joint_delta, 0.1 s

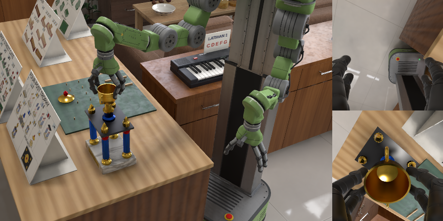R joints 7 24 65 29 105 165 170, 602 -260 1085, 0 0 -100, 31 -95 0, 67, tips 19 -42 146, 18 41 147, -18 42 147, -18 -43 147. L joints 10 -30 52 92 115 154 -165, 384 252 901, 0 0 -100, 0 -100 0, 126, tips 18 74 147, 18 -74 147, -18 -74 147, -18 74 147. Torso joints 757. Base. Camera 1532 731 1956, -65 -49 -58, -63 78 4

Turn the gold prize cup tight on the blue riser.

R500499501500500500500514t500493500i500509500m500507500r500493500 L500499500500500500500500
